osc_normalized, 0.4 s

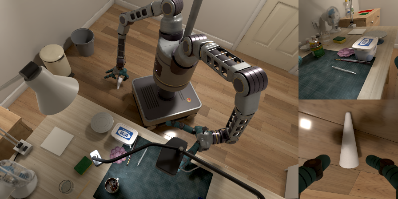R 405 -430 106, 5 -9 -99, 89 -44 8, 78, tips 0 -55 232, 37 164 207, 0 52 235, -37 164 207. L 324 659 908, 96 -25 -10, -27 -95 -17, 202, tips 0 119 232, 37 -164 206, 0 -117 234, -37 -164 206. Camera 659 937 2017, -23 -45 -86, -94 32 8

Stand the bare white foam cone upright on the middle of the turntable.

[0.018, 0.005, -0.213, 0.015, 0.019, 0.010, 0.23, 0.000, 0.000, 0.000, 0.000, 0.000, 0.000, 0.000, 0.000, 0.000, 0.000, 0.000, 0.000, 0.002, -0.001, -0.001, 0.000, 0.000, 0.000, -1.00, 0.000, 0.000, 0.000, 0.000, 0.000, 0.000, 0.000, 0.000, 0.000, 0.000, 0.000, 0.000]
